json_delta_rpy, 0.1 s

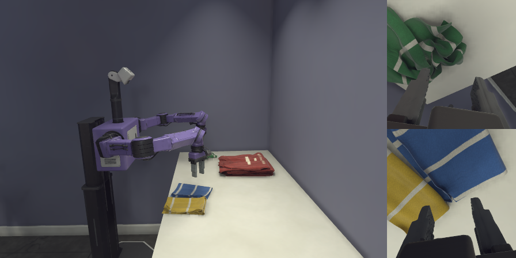R 520 -177 938, 0 0 -100, 63 78 0, 50. L 508 392 952, -17 20 -97, -74 -67 -1, 55. Base. Camera 559 -1463 1456, -4 98 -21, 100 4 -3

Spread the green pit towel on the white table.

{"left": {"position": {"x": 0.5, "y": -3.3, "z": -2.7}, "rotation": {"roll": 1.9, "pitch": 0.7, "yaw": -3.5}, "grip": 0.57}}
